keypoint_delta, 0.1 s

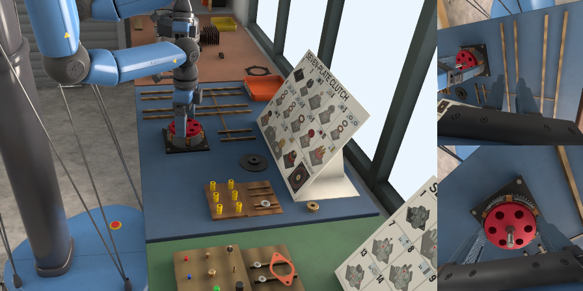R -70 638 1026, 0 100 0, 19 0 98, 94. L -99 534 1238, -3 94 -34, 7 34 94, 24. Base. Camera 697, 3 57 82, 100 -4 0

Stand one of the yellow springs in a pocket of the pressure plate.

R502480496500499500500499500 L500500500 B500500500
